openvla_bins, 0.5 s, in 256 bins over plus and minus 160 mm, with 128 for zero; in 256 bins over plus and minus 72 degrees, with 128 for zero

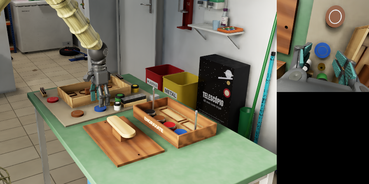R -174 38 1462, 0 93 36, -54 -31 78, 74. Camera 633, 0 -93 -37

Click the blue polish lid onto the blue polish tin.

128 147 133 128 128 128 169
